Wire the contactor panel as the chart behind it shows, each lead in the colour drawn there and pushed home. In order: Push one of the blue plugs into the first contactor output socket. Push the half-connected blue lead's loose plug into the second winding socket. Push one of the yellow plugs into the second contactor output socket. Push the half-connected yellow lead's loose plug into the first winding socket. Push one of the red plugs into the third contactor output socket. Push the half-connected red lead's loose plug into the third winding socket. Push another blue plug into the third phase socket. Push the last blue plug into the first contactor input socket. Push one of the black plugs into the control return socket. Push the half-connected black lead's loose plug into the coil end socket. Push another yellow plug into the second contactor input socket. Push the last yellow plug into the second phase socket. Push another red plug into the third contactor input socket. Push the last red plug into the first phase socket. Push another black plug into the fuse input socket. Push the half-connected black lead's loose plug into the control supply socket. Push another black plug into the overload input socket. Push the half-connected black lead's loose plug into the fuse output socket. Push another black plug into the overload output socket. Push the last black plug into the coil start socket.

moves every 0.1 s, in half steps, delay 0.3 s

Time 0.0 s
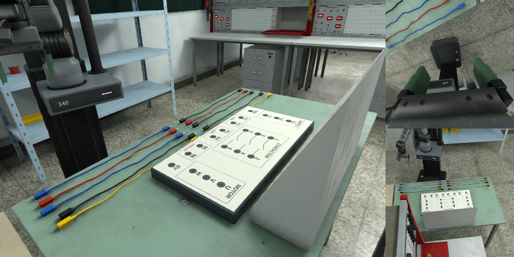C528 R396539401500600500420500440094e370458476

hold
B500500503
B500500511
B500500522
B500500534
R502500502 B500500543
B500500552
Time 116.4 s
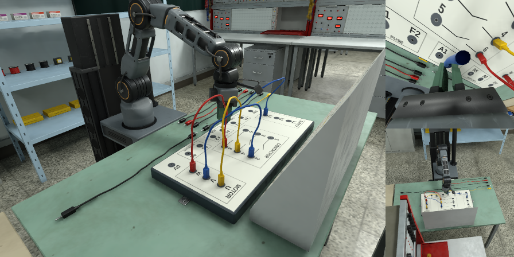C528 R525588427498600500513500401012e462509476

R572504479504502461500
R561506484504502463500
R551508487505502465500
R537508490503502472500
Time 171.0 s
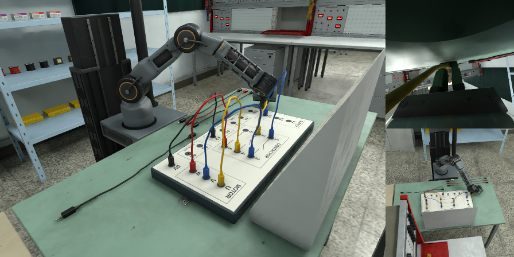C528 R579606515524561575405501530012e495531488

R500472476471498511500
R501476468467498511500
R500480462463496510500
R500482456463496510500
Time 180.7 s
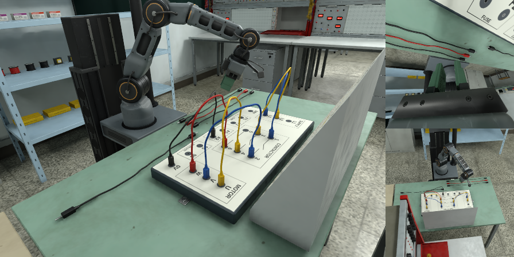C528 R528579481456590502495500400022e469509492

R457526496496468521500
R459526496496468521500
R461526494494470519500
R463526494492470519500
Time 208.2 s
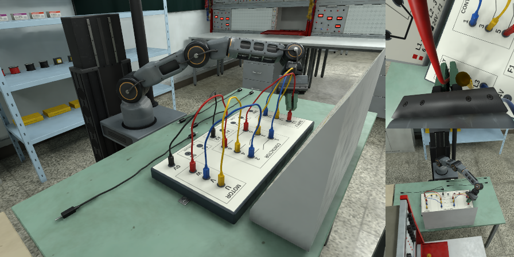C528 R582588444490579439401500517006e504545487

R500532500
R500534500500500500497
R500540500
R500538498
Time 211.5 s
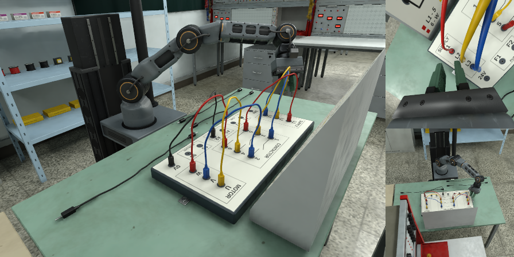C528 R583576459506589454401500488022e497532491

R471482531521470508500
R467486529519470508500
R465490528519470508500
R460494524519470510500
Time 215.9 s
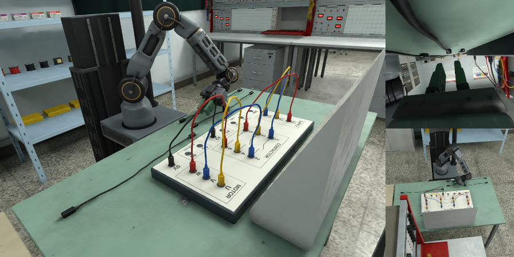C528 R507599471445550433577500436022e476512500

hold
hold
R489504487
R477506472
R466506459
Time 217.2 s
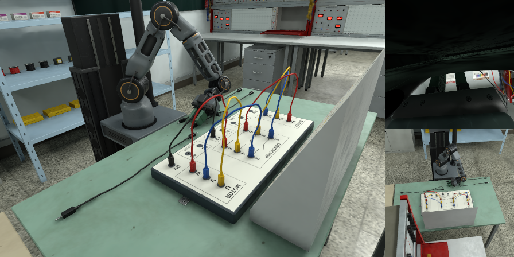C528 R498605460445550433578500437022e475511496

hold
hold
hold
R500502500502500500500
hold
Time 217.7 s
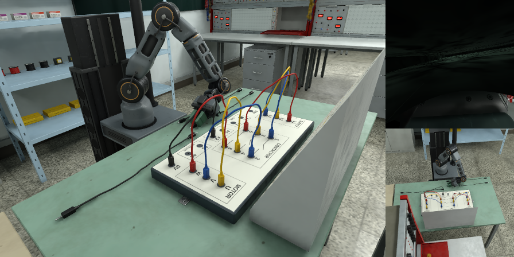C528 R498606460445549433578500437017e476512496

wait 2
R500494500
R500484500502502498500
R500472502504506496500
R502468502509510493500
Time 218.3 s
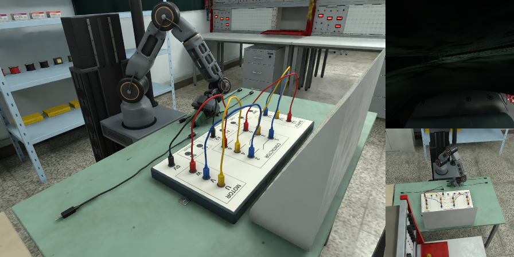C528 R498606460445550433578500437012e476512496

R506470501513514489500
R508472503515520486500
R513476505515524484500
R515480505516526480500
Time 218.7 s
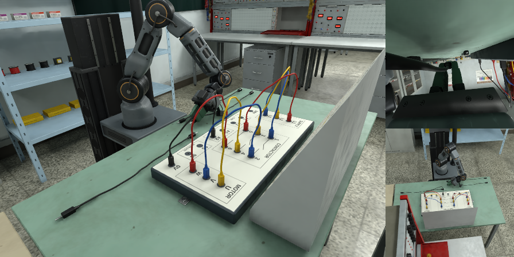C528 R498600461444556439574500433012e471509495

R517484504516526478500
R521484504516526478500
R522486504514526478500
R524488504512526477500
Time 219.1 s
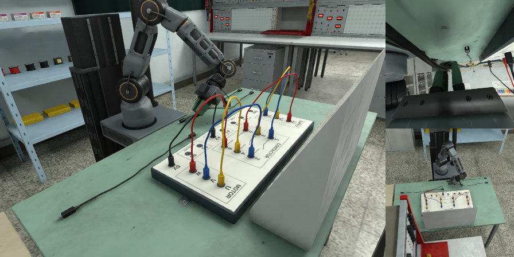C528 R501595461443570457560500420012e465506493

R526490503512526477500
R528490503512526477500
R528492503510526475500
R528492503508526475500
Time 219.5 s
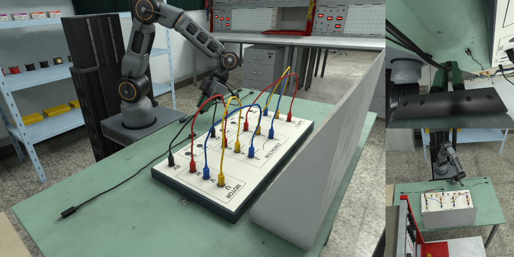C528 R506592462449583476543500410012e462505491

R530492501506526475500
R532494501505526473500
R532496501503526474500
R532494501503526474500
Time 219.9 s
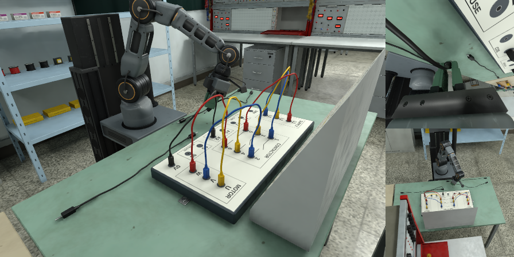C528 R513590463462592491524500403012e460505490

R534494501501526474500
R534496499499528474500
R534498499499526474500
R532498499497526474500
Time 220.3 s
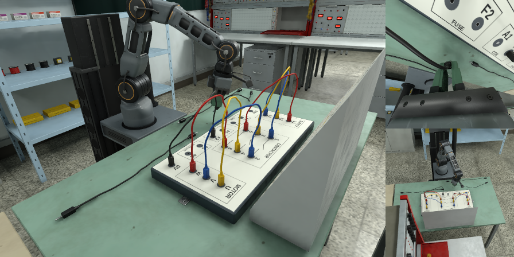C528 R520589463481598500504500400012e457504490

R530498499495526472500
R530498499495526472500
R530498497493526475500
R528498495492526477500
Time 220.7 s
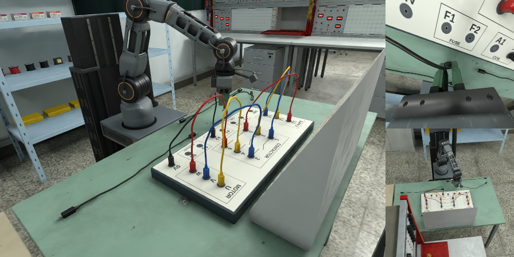C528 R528588463501600500483500401012e455503490

R526498495491526475500
R524500498489526475500
R522502496488526477500
R520502496488526477500
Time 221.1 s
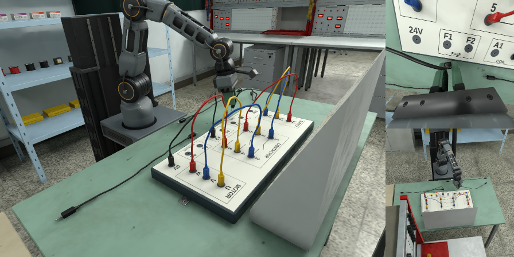C528 R533588462517598494466500406012e452502491

R518502496488524479500
R514504495488520483500
R510506495491516487500
R506506497493514489500
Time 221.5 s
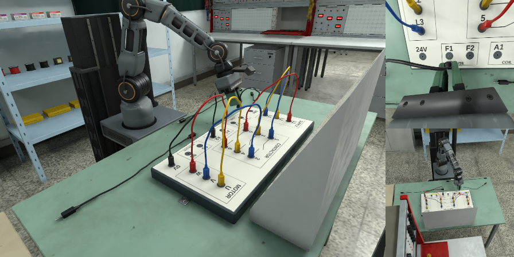C528 R539588461533592478446500416012e450502493

R502504500
hold
R500500500
hold
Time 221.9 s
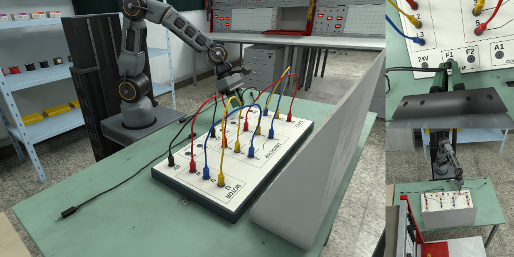C528 R541589461539587469437500422012e451502494

hold
hold
hold
R500510500498500498500
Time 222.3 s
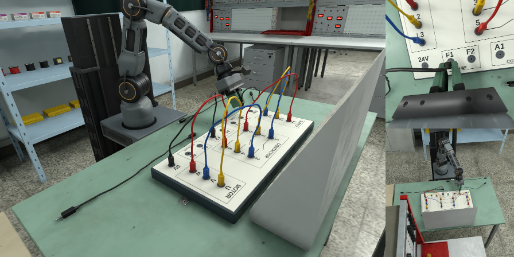C528 R541590461539587468436500423012e451502494

R500520500
R500522500498500498500
R500518500
R500514500
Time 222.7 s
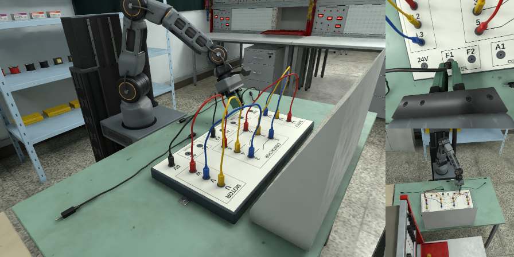C528 R541591461539586467436500423012e451502494

R500512500
hold
hold
R500502500
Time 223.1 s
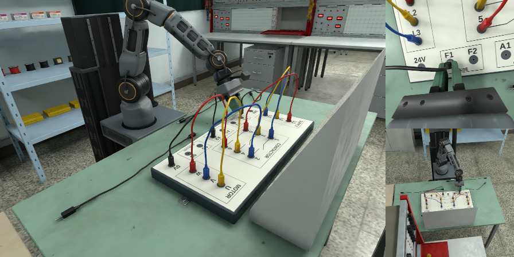C528 R541594461540585467436500423012e453502493

hold
hold
R500518500
R500532500
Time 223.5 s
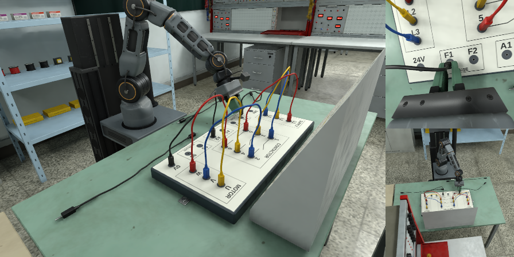C528 R541595461540585467436500423012e454502493

R500538500
R500542500
R500538500
hold
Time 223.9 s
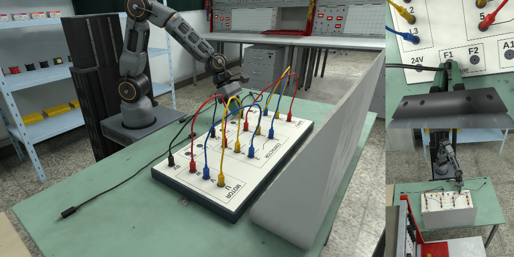C528 R541597461541584466436500423012e455503493

R500518500
R500502500
R498496500
R500494500
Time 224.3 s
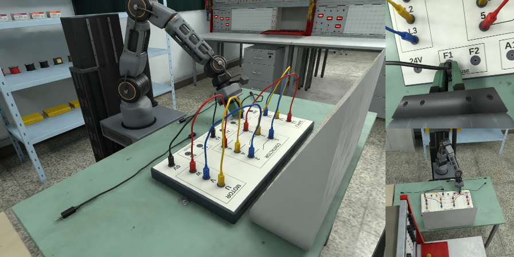C528 R541598461542584465436500423012e456503493

hold
hold
hold
R500500500
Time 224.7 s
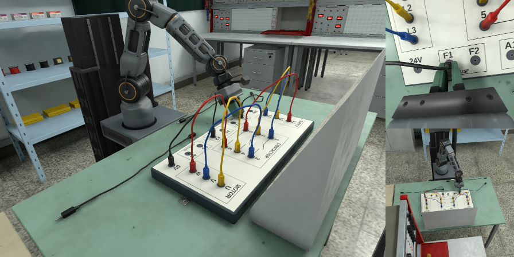C528 R541598461540586467436500423012e455503493

hold
hold
hold
R500500500500500500510
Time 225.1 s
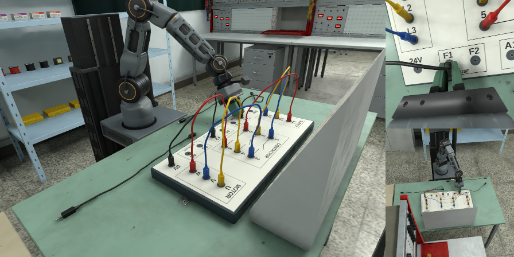C528 R541598461540585467436500423012e456503493

hold
hold
hold
hold
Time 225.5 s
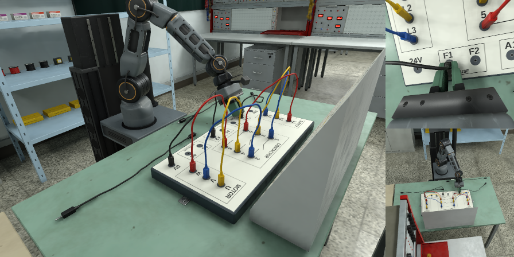C528 R541598461540585467436500423012e456503493

hold
R498496502
R492488505
R487478509502502502500
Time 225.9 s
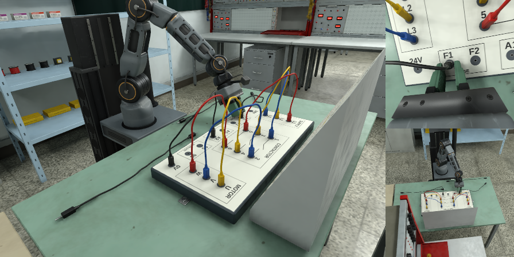C528 R541598461540585467436500423022e456503493

R483472516507506507500
R482470520511510513500
R483466526516512517500
R485464532520514520506
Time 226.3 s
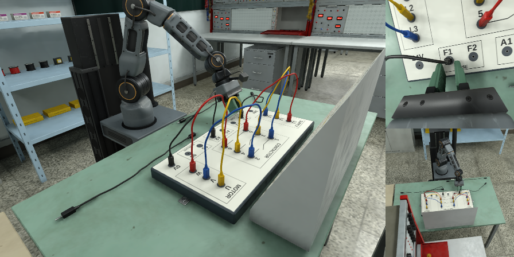C528 R539595462538586467435500424022e453502494

R490464537522518522500
R494466541524518522500
R498472544526518521500
R503478550526520521500
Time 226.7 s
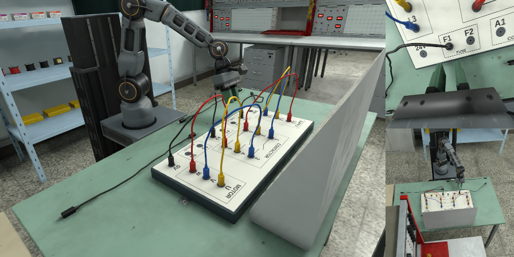C528 R535587469523594476428500431022e449501495

R511486553526520519500
R518494557526518517500
R524502558528518517500
R528506561530518517500
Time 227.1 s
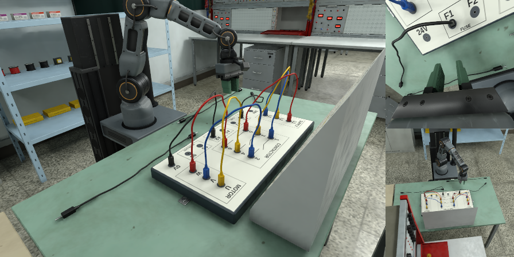C528 R535581479505600493418500442028e452502495

R532510563530518515500
R536514563529520513500
R538520562529520513500
R540522562529518511500
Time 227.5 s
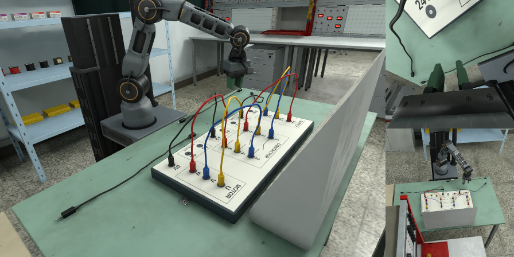C528 R540581491494599512412500452028e462505494

R542522562531518509500
R544524562531520509500
R544526560531520507500
R544526556533520505500
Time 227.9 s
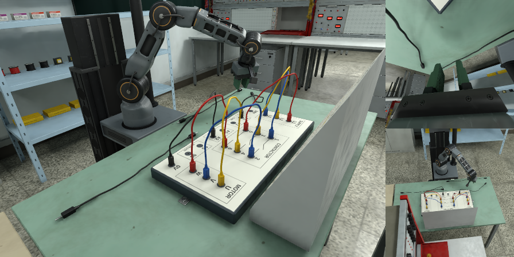C528 R548585505487593535406500466028e474511494

R541524552533520505500
R539524550533520505500
R537524547532520503500
R534522539532518501500
